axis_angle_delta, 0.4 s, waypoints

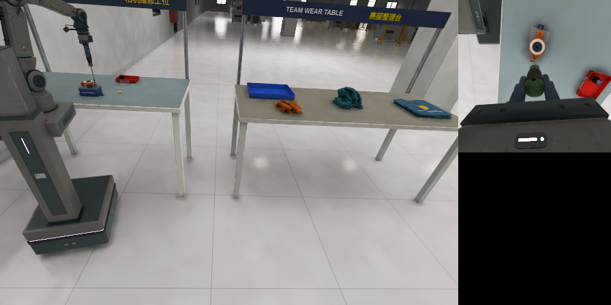R 401 -220 1122, 0 1 -100, 100 10 0, 31. Base. Camera -1375 -693 1476, 80 -24 -55, -25 -97 6

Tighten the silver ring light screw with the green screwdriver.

position: 0.0 0.1 0.0; rotation: -0.01 -0.01 1.00 51.8; gripper: 2.2
base: 0.0 0.0 0.0
